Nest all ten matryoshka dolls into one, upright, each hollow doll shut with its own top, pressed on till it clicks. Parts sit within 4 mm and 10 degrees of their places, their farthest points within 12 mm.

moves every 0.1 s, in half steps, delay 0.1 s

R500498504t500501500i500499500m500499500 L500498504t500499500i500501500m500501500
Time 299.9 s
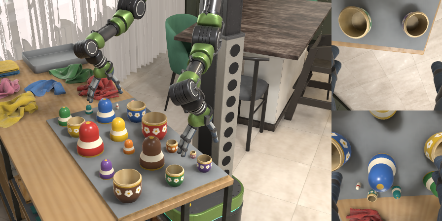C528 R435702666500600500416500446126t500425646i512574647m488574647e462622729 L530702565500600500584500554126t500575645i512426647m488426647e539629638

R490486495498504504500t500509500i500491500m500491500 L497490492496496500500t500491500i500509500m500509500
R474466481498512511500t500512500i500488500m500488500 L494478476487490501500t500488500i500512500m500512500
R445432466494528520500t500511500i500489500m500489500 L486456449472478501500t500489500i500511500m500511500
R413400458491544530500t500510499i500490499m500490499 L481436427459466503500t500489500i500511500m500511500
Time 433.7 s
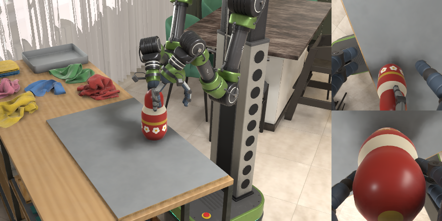C528 R488700644502600502488499599071t500457644i512545646m488545646e510687731 L507679603500600500402500478082t500550645i512451646m488451646e561689649

hold
hold
R499492503
hold
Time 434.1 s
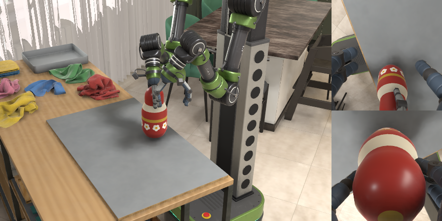C528 R488697644502600501488499599071t500457644i512545646m488545646e509687730 L507679603500600500402500478082t500550645i512451646m488451646e561689649

hold
hold
R502504503
R501512502
R501518502
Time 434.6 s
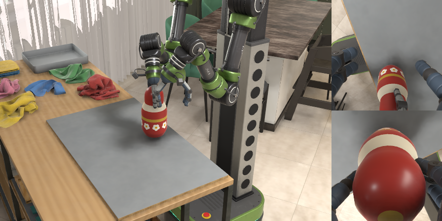C528 R488697644502600501488499599071t500457644i512545646m488545646e509687730 L507679603500600500402500478082t500550645i512451646m488451646e561689649

R499520503t500525496i500479498m500478498
R500516504t500508499i500493500m500493500
R500510504t500499500i500501500m500501500
R502500503t500498500i500502500m500502500
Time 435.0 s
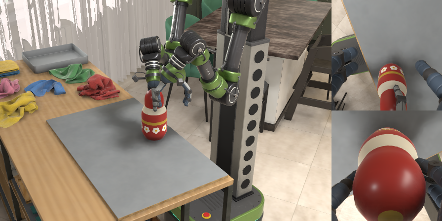C528 R488701644502600502488499599072t500457644i512546646m488546646e510687732 L507679603500600500402500478082t500550645i512451646m488451646e561689649

R501496502t500497500i500503500m500503500
R501492502t500496500i500503500m500503500
R501484502t500486500i500511500m500512500
R501464502t500486501i500512500m500512500
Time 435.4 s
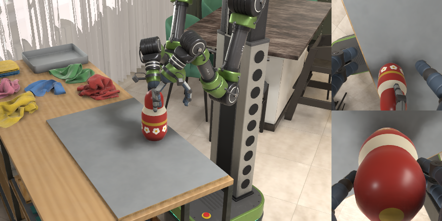C528 R488701644502600501488499599079t500453644i512549646m488549646e510687732 L507679603500600500402500478082t500550645i512451646m488451646e561689649

R500442504i500508500m500508500
R498422508i500502500m500502500
R493414514t500499500
R481420529500504500500
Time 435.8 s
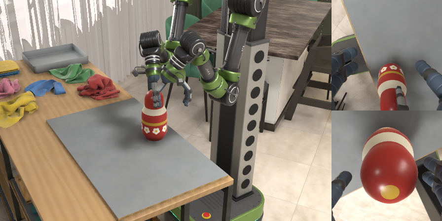C528 R488693644502600501488499599103t500440645i512559646m488559646e508686728 L507679603500600500402500478082t500550645i512451646m488451646e561689649

R467434545500508500500
R453454566501512502500
R437470583501516502500
R427484597501518502500
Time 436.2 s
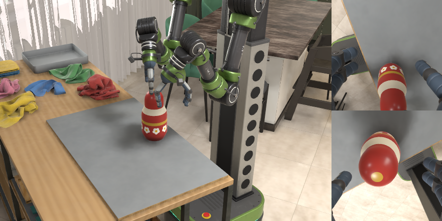C528 R483681650502600501492499600102t500440645i512559646m488559646e505684725 L507679603500600500402500478082t500550645i512451646m488451646e561689649

R423494605498520501500
R420500609498522501500
R420502609499524503500
R419502610501526502500
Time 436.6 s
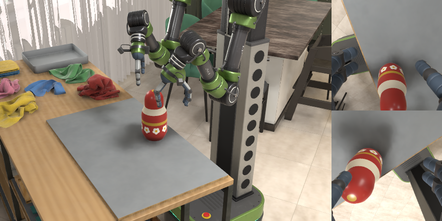C528 R470679667501600500503500600102t500440645i512559646m488559646e502687734 L507679603500600500402500478082t500550645i512451646m488451646e561689649

R419504607501528502500
R423504602501528502500
R429504593501526502500
R443502577501522502500
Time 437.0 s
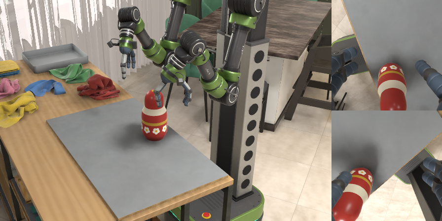C528 R457680684501600499519500598102t500440645i512559646m488559646e500689743 L507679603500600500402500478082t500550645i512451646m488451646e561689649

R458502560501516502500
R476500537
hold
hold
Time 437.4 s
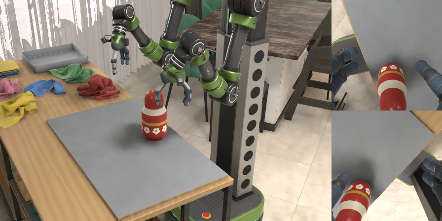C528 R448680696500600500529500596102t500440645i512559646m488559646e499690747 L507679603500600500402500478082t500550645i512451646m488451646e561689649

hold
hold
R501498502
hold
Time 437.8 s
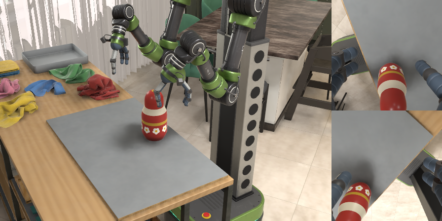C528 R448680696500600500530500595102t500440645i512559646m488559646e499690747 L507679603500600500402500478082t500550645i512451646m488451646e561689649

hold
hold
hold
hold
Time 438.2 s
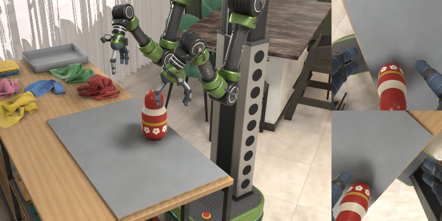C528 R448680696500600500530500595102t500440645i512559646m488559646e499690747 L507679603500600500402500478082t500550645i512451646m488451646e561689649

done
